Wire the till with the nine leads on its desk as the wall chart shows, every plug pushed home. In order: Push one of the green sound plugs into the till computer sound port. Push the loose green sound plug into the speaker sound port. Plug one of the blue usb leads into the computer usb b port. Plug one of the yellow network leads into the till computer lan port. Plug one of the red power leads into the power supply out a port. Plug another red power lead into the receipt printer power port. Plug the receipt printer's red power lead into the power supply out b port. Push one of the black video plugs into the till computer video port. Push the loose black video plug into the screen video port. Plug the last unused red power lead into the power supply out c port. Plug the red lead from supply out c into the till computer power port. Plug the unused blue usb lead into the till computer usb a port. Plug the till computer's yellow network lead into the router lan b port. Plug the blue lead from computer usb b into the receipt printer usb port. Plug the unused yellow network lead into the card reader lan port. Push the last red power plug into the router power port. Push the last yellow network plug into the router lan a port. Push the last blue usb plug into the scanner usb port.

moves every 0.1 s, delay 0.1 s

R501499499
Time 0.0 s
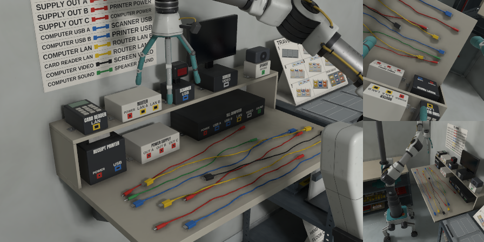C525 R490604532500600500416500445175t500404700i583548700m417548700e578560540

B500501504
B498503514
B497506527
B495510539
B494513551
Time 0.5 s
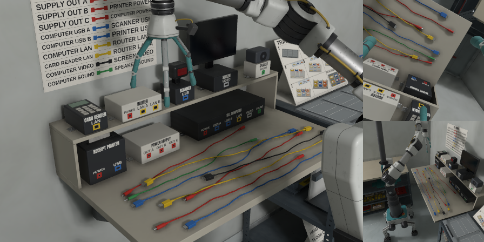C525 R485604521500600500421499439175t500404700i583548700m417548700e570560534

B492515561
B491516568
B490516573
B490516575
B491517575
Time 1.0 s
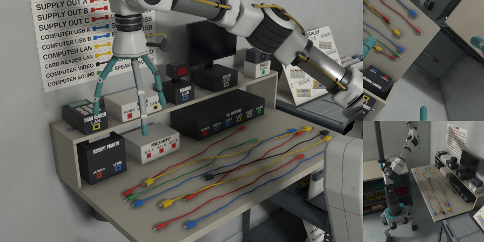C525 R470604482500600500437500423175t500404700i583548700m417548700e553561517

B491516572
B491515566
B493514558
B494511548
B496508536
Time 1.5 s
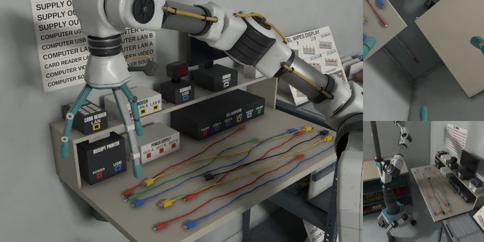C525 R466604435500600500459500409175t500404700i583548700m417548700e535560489

B497505522
B499502509
hold
hold
hold
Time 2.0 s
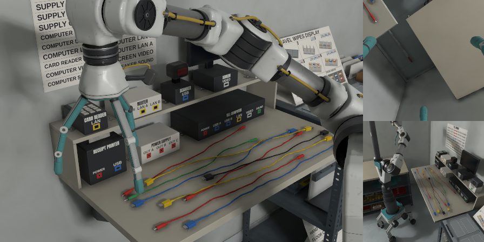C525 R466604429500600500462500407175t500404700i583548700m417548700e534560485

hold
hold
hold
hold
R502498499
R502493499e495505500
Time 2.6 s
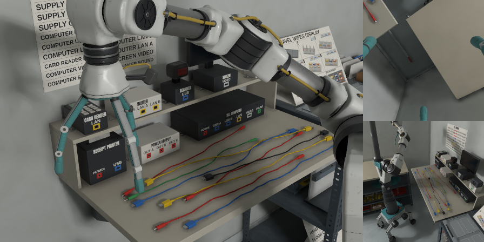C525 R466604429500600500462500407175t500404700i583548700m417548700e534560485

R502487499e492506500
R502481499e492503498
R502476499e495496494
R502471498e498490490
R502467499e500486487
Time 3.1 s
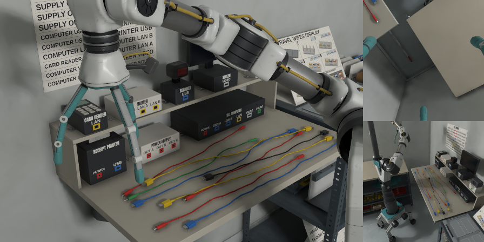C525 R467598429500600500462500407175t500404700i583548700m417548700e532561484

R502466499e503481486
R501468499e505477487
R501471499e505475490
R501473499e505474492
R501472500e505473492
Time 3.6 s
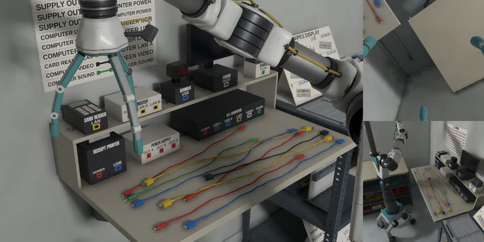C525 R467582429500600500462500407175t500404700i583548700m417548700e533549479

R501472500e505473492
R501473500e504475494
R501474500e503475495
R500474500e502475495
R500473500e503474494
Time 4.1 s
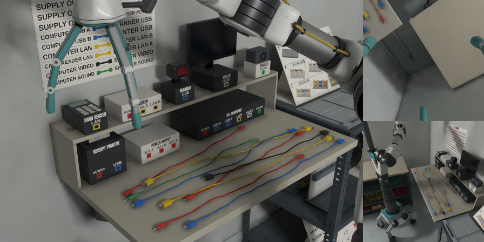C525 R467572429500600500463500407175t500404700i583548700m417548700e535539477

R501472499e503474494
R501472500e502474495
R501473500e501474497
R501474500e501474498
R502474499e501474498
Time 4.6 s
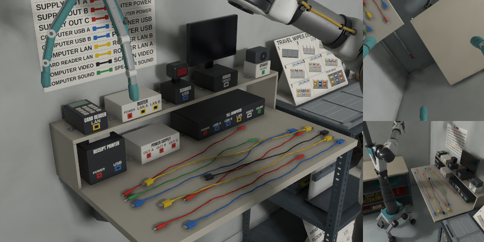C525 R466559429500600500462500407175t500404700i583548700m417548700e536525475

R502475499e500475499
R502479500e498478504
R501485500e498484504
hold
R501496500
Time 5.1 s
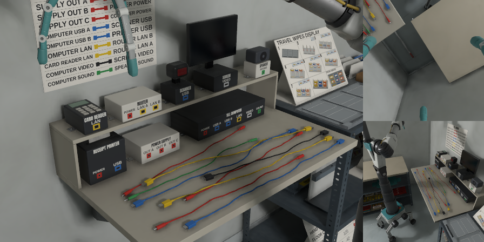C525 R466550429500600500462500407175t500404700i583548700m417548700e535516476

hold
hold
hold
hold
Rt500506500i494497500m506497500
Rt500518503i483490504m517490504
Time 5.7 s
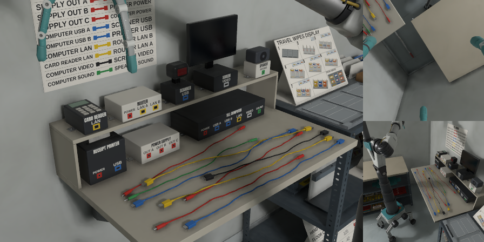C525 R466550429500600500462500407175t500404700i583548700m417548700e536516476

Rt500525505i471483507m529483507
Rt500526504i471483505m529483505
Rt500520501i471483503m529483503
Rt500514499i471483500m529483500
Rt500512497i472484497m528484497
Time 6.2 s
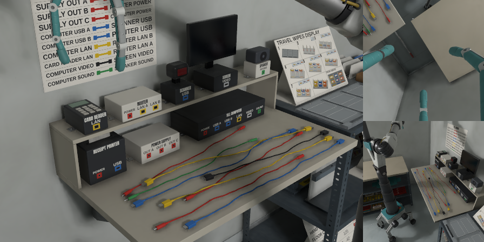C525 R466549429500600500462500407102t500437704i547527706m453527706e536516476

Rt500512497i480488496m520488496
Rt500512497i487493495m513493495
Rt500508498i492496496m508496496
hold
hold
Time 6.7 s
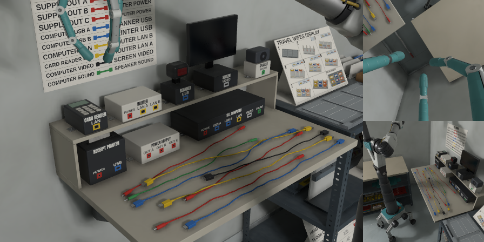C525 R466549429500600500462500407038t500457700i514509700m486509700e536516476

hold
hold
R504499499
hold
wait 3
R507506510500501500500e498498526
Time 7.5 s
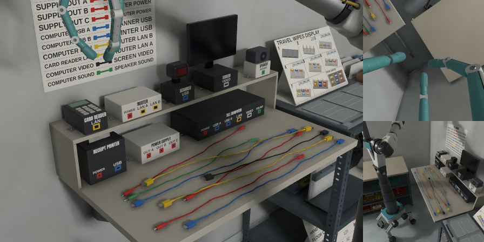C525 R467549429500600500462500407037t500458700i513508700m487508700e535516477

R514515524500502500500e500493554
R522526542500504500500e507487580
R529535555500505500500e513490589
R534540561500506499500e516500590
R536541562499506499500e517510586
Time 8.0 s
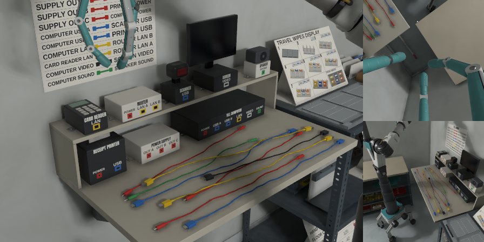C525 R472557440499600501459500409037t500458700i513508700m487508700e537513500

R534542562500506499500e519517579
R533542561500506499500e523519573
R533542560500506498500e527520567
R533541558500506498500
R533541558500506499500
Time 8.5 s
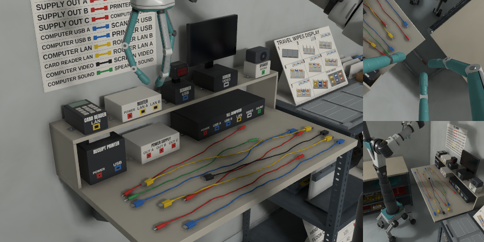C525 R489578471500600500450500414037t500458700i513508700m487508700e551520541

R532541558501506499500
R532541559501506499500
R532541559501506499500e544527550
R532540559501506499500e548527547
R533541559501506499500e551527543
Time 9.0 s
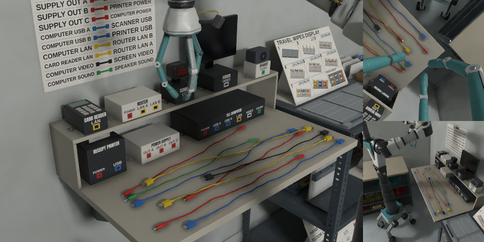C525 R503597498501600500442501419037t500458700i513508700m487508700e569532565

R533541560501506499500e553529539
R532541559500506500500e555532535
R532540559501506500500e556536531
R532541559501506500500e557536526
R532541560501506499500e558531521
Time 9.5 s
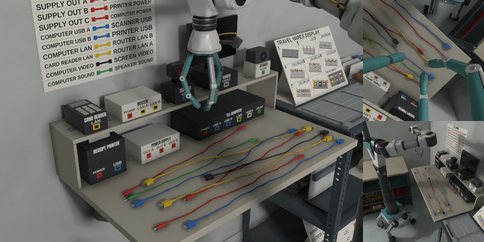C525 R516614523501600500435501424037t500458700i513508700m487508700e588543578

R532541560501506499500e560528517
R532541559501507500500e559523512
R532540559501507500500
R532540559501506500500
R532540560501506500500
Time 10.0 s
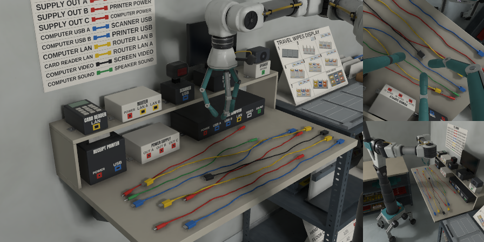C525 R531634553502600500427502431036t500458700i513508700m487508700e618557585

R532541560501506500500
R533541560501506500500
R532541560502506500500
R532541560502506500500
R532541560501506500500
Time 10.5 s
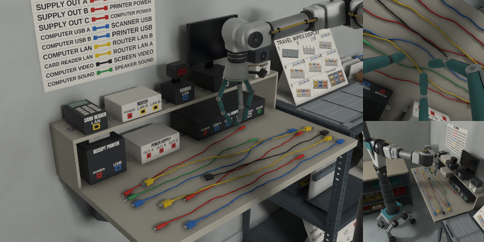C525 R545653580502600501421502438036t500458700i513508700m487508700e635563584

R532540560501506500500
R532539559501506500500
R530538556502506500500
R525535546502505500500
R519532535501504500500e496502501
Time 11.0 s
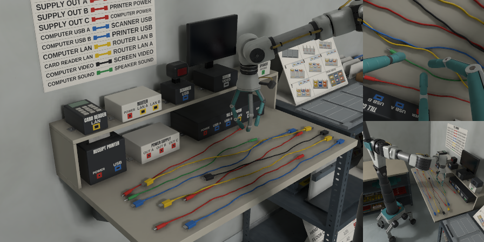C525 R559671606503600501416503446036t500458700i513508700m487508700e640565583

R512528521e490502502
R506524511
R503515503
hold
R501500498
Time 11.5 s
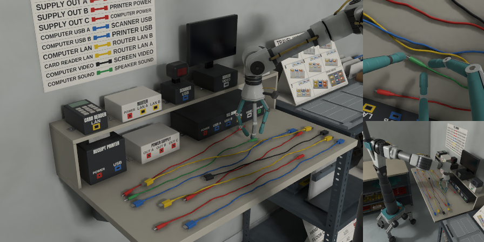C525 R563683614503600501415503448036t500458700i513508700m487508700e637566583

hold
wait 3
R500498498
R499498498
hold
hold
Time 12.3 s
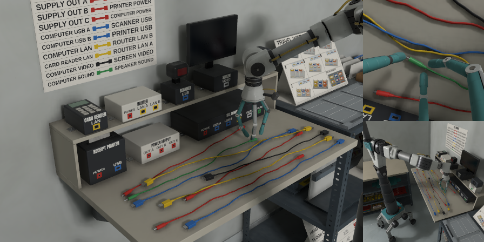C525 R563683614503600501415503448036t500458700i513508700m487508700e637566583

hold
R497503498505500494500
R494507498508501488500
R493509498508500488500
R496508499
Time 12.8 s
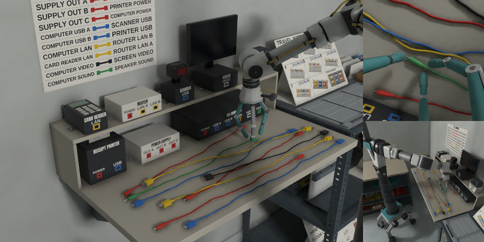C525 R563684614509599505415510449036t500458700i513508700m487508700e633567584

R500507499
R503506499
R501504499
R500502498
hold
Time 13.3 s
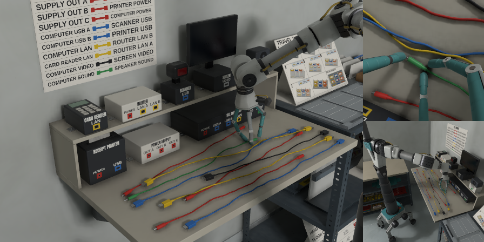C525 R562688615515598509416518449036t500458700i513508699m487508699e627569584

R501500498m499501500
Ri500502501m498501501
Ri501503501m498502501
R501499499498500503500
R502498500496500507500i502504501m498503501
R503498500494500510500
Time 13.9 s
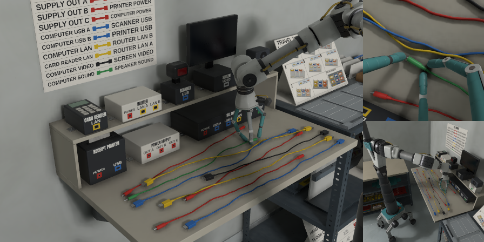C525 R562688615512599507415514449036t500458700i513508700m486508700e629568584

R503498500494500510500
R502498499496500507500i500497500m501498500
Ri499495499m502497499
Ri499497499m502498499
Rt500501500
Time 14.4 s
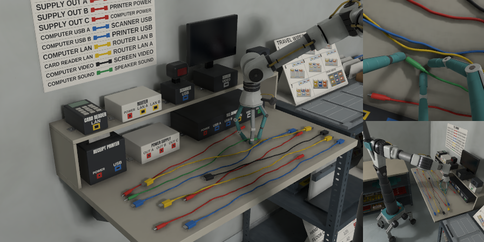C525 R562688615503600502415503448036t500457700i514506699m487507699e634568584

Ri500501500m500501500
hold
Ri498500500m501499500
Ri494497500m505497500
hold
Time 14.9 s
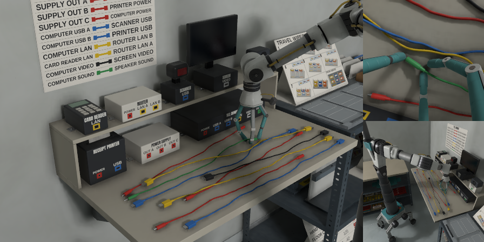C525 R562688614503600502414503448034t500458700i512507699m488507699e634568584

hold
hold
Rt500500499
hold
hold
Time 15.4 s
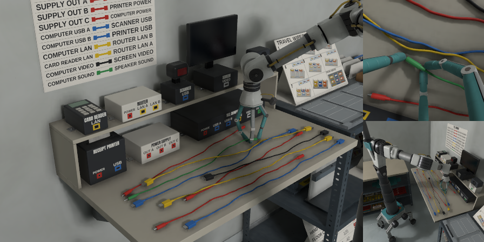C525 R562688614503600502414503448027t500458699i507504699m492505699e634568584

Rt500500501
hold
hold
hold
R500499498502500496500t500499500
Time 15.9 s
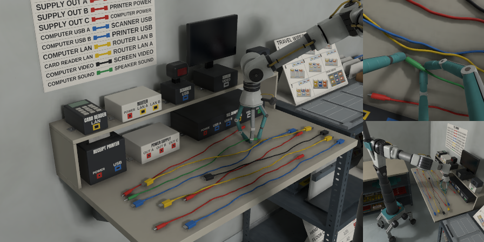C525 R562688614503600502414503448027t500458700i507504699m492505699e634568584

R498498497505500492500
R496497496508500487500
R495496496511500483500
R495496496512500481500t500501500
R495497496512500480500
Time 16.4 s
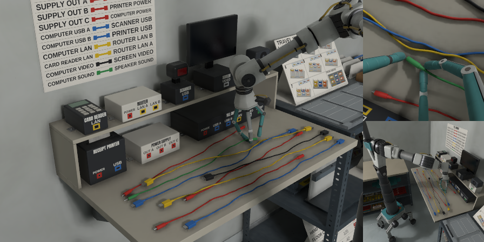C525 R562687614522597513417526450028t500457700i507504699m492505699e623570584

R496498495513500480500e450507497
R496498495513500480500
R496497496513500480500
R496498496513500480500
R497499496512500480500
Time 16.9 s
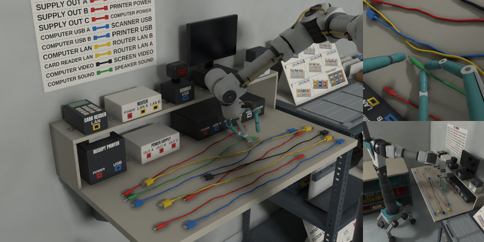C525 R562686614547584528428555457027t500458700i507504699m492505699e606572583

R497500496512500480500
R497500496513500480500
R497501496513500480500
R497501496513500480500
R498500497512500481500
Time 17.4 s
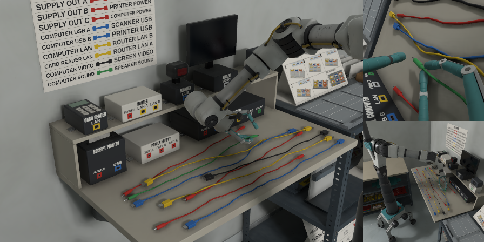C525 R561685614571556542452583471027t500458700i507504699m492505699e580584573

R499500497508500487500
hold
hold
hold
hold
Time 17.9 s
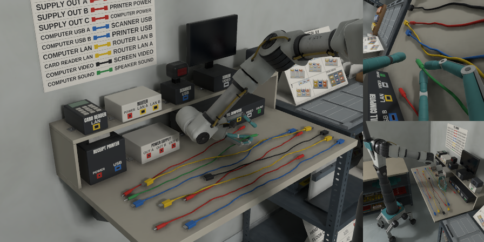C525 R561684614577544546462590477027t500458700i507504699m492505699e573589567

hold
Rt500502500
Rt500507501
Rt500506501
Rt500506501
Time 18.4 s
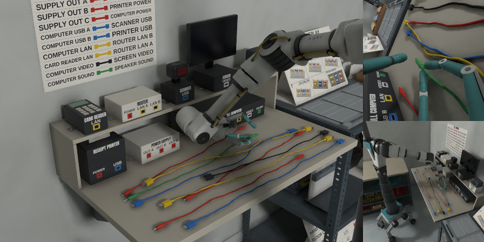C525 R561684614577544546462590477024t500464701i507504699m492505699e573589567

Rt500507500
Rt500508500
Rt500508500
Rt500508500
Rt500508500
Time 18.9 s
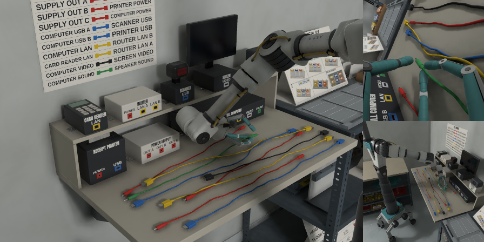C525 R561684614577544546462590477017t500474701i507504699m492505699e573589568

Rt500508499
Rt500509499
Rt500508499
hold
hold
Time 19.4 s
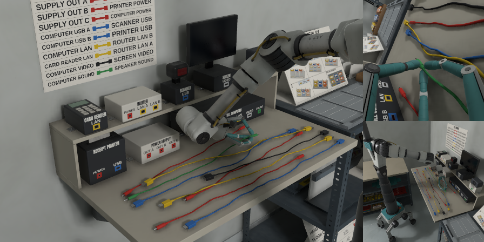C525 R561684614577544546462590477007t500488699i507504699m492505699e573589568

Rt500503500i498499500m503498500
hold
hold
Rt500503500i497499500m503498500
Rt500504499i496498499m505497499
Rt500505499i495498499m506496498
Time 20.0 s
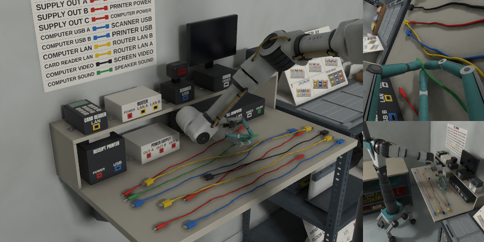C525 R561684614577544546462590477004t500491700i507504700m493504700e573589568

Ri494497498m507495497
Rt500505498i493496498m508495496
Ri492496497m508494496
hold
hold
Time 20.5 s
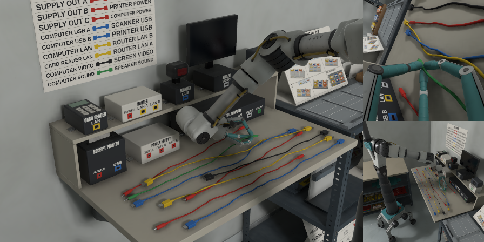C525 R561684614577544546462590477003t500491700i506503700m494504700e573589568

R499490497
R497482495e499490503
R492477492e496487502
R489478488
R487483487
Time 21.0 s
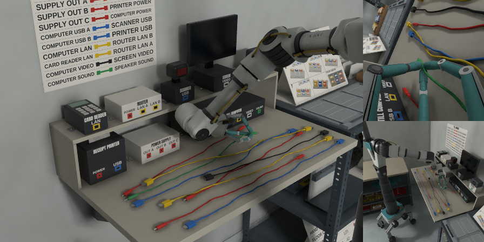C525 R560680613577544546462590477003t500491700i506503700m494503700e573586569

R488488488
R493493492
hold
hold
hold
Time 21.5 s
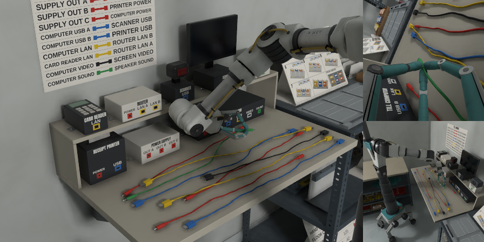C525 R556675609577544546462590477003t500491700i506503700m494503700e571584568

R511494506501498500500
R522490515501496500500
R535484526500493500500
R543481532500492500500
R547479535500491500500e550478526
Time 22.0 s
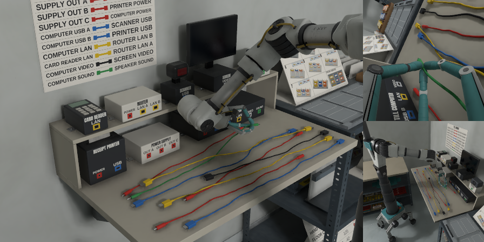C525 R563672616574544550463590475003t500491700i506503700m494503700e578580573

R548478536500491500500e553477523
R548478536500491500500e558484520
R549478536500491499500e564491516
R549479537500491499500e568496511
R549478537501491500500e567496507
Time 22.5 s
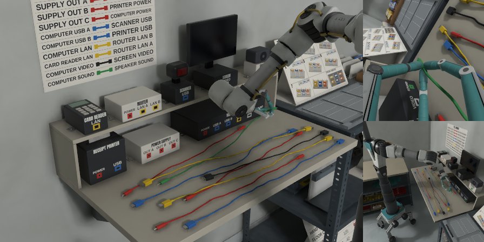C525 R584663633567544560467590470003t500491700i506503700m494503700e603572583

R549478537501491500500e568496502
R548478536501490500500
R549478537501490499500
R548478537501490499500
R549477537501490500500
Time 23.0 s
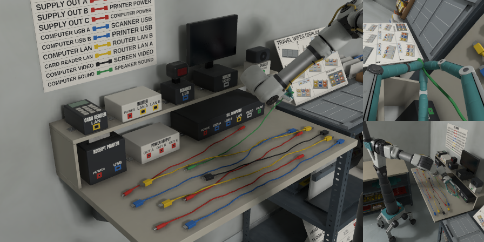C525 R605654651557544569472590466003t500491700i506503700m494503700e634569584

R548477536500490500500
R546478534501491500500
R542481531501492500500
R533484525501493500500
R525488518500495500500
